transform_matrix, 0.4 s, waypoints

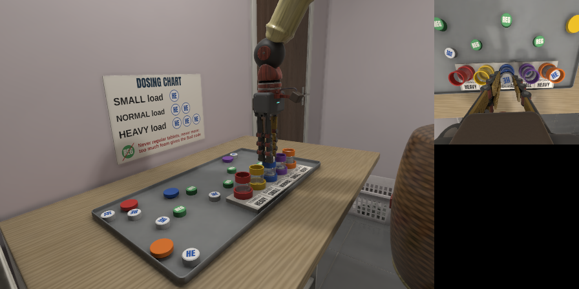R 493 116 101, 0 0 -100, 9 -100 0, 30. Camera 108 681 316, 71 -66 -26, -69 -72 -5
matrix: 0.996 0.089 -0.003 0.493 0.089 -0.996 -0.004 0.116 -0.003 0.004 -1.000 0.101; gripper: 0.030

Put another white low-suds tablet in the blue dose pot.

matrix: 0.996 0.089 -0.001 0.492 0.089 -0.996 -0.003 0.116 -0.001 0.003 -1.000 0.100; gripper: 0.043
